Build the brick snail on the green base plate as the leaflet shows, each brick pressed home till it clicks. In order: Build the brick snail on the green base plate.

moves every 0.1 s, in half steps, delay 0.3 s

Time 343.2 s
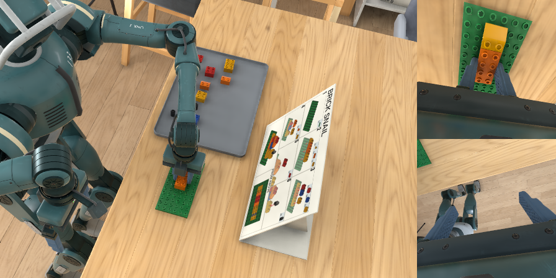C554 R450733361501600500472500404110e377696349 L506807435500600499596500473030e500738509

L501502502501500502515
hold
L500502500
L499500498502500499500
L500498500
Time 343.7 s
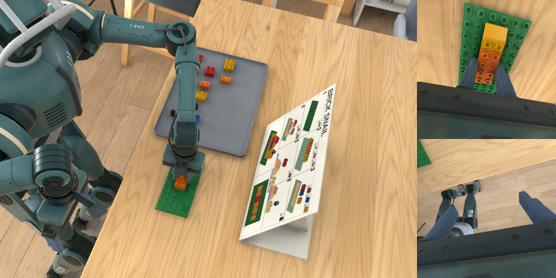C554 R450733361501600500472500404110e377696349 L506807435500600499596500473037e500739510

L500488500
L499474503
L501450509
L501436523
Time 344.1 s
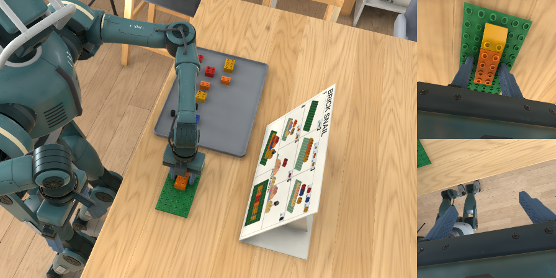C554 R450733361501600500472500404110e377696349 L506807435500600500596500474045e500738509

L503440555
L505456588e500466587
L509474607
L508486613501498502500
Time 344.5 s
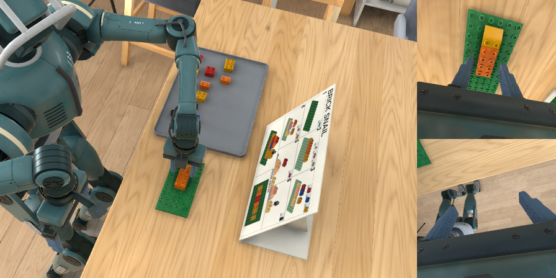C554 R450733361501600500472500404110e377696349 L506796438500600500596500473045e500732516

L508494613
L508496613
L509498614
L509498614
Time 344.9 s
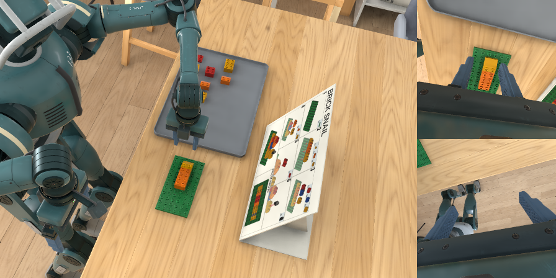C554 R450733361501600500472500404110e377696349 L507791460500600500597500474045e498729538

L508498613
L508498613
L508498613e437508590
L508498613e433506580
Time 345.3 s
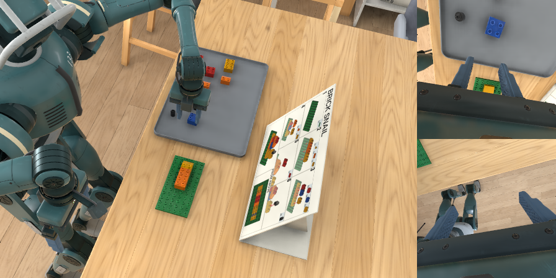C554 R450733361501600500472500404110e377696349 L509790484500600500597500474045e489731560

L508498613
L508498613
L508496613500498500500
L509496612
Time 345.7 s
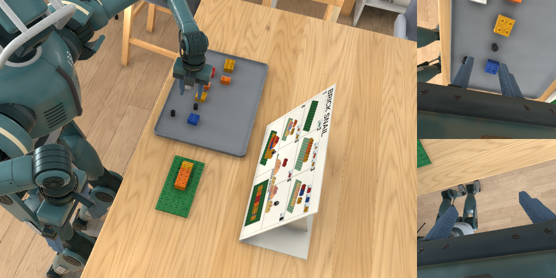C554 R450733361501600500472500404110e377696349 L510790508500600500597500474045e474733578

L509502607
L507510597
L505526573503500501500
L502538547
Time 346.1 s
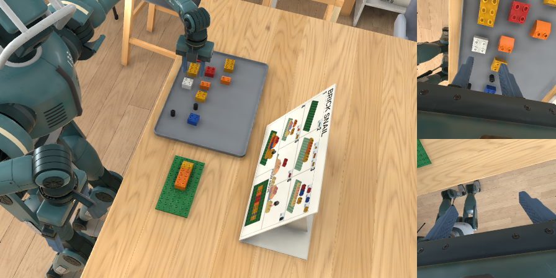C554 R450733361501600500472500404110e377696349 L512789532500600499597500475045e459738589

L501536523
L501526509
L501514502
hold
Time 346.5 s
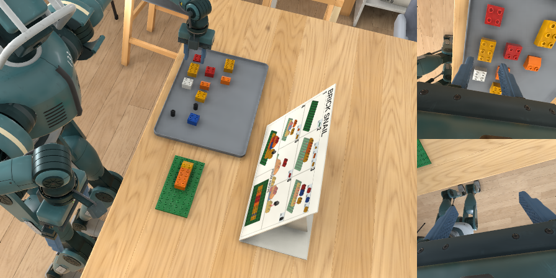C554 R450733361501600500472500404110e377696349 L512795546500600500597500475045e452741592

hold
hold
hold
hold
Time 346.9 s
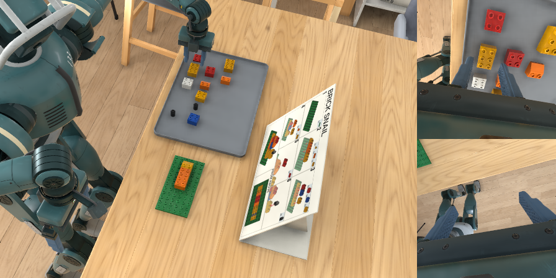C554 R450733361501600500472500404110e377696349 L513797546500600500597500475045e452741592

hold
L499498498
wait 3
L500506500
L500514500500498500500
L500526500
L498534501
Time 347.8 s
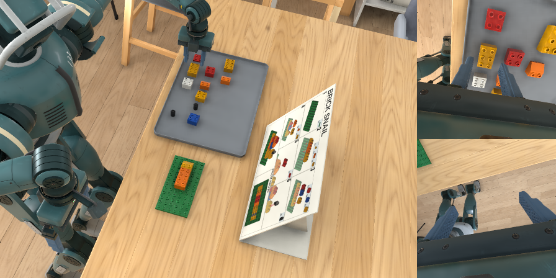C554 R450733361501600500472500404110e377696349 L512797546500600500597500475045e452741592

L500534500
L500532500
L500524500
L500514500
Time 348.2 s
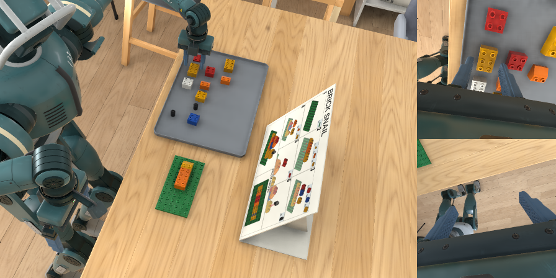C554 R450733361501600500472500404110e377696349 L512803546500600500597500476045e453741592

L500506500
hold
hold
hold
